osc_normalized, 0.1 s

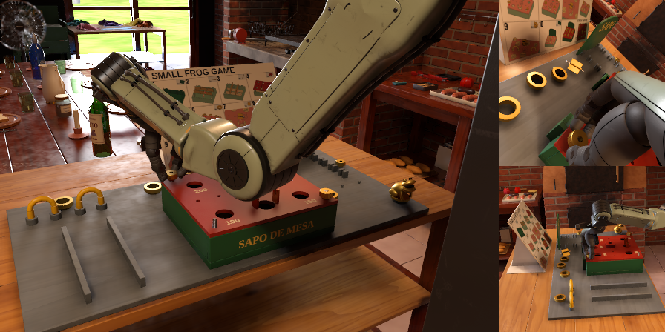R 632 208 116, 0 0 -100, 46 -89 0, 20, tips 19 35 149, 31 74 150, 8 74 150, -13 52 68. Base. Camera -285 308 522, 88 -27 -39, -28 -96 3

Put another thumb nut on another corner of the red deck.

[-0.003, 0.002, 0.001, -0.001, 0.004, 0.239, 0.63, 0.000, 0.000, 0.000, 0.000, 0.000, 0.000, 0.000, 0.000, 0.000, 0.000, 0.000, 0.000, 0.000, 0.000, 0.000]
